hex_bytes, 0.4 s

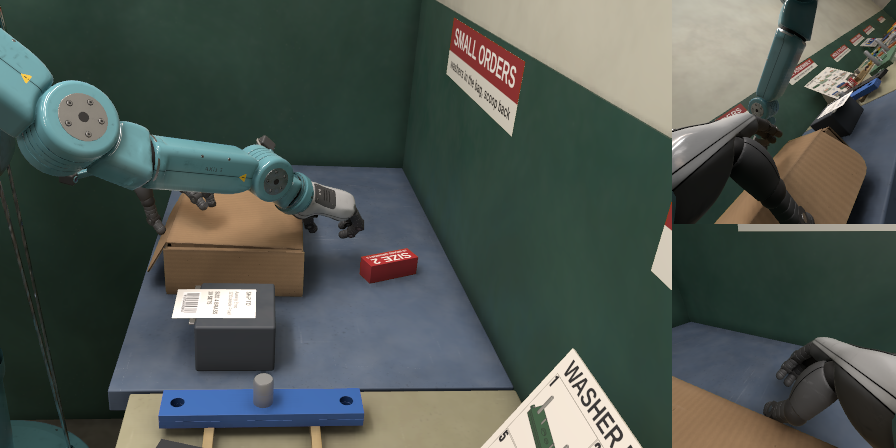R 21 498 1047, 0 80 60, 100 -4 5, 35, tips 15 19 124, 21 69 125, 4 69 125. L -219 470 990, 54 79 -29, -68 61 39, 96, tips 10 15 119, 21 -111 121, 4 -111 123. Base. Camera 561, 3 42 90, 100 -7 0

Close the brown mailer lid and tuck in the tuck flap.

8008008008008008009E080082F7FF80080080080080080083986382382480281600083181380C800800800800800800800800800
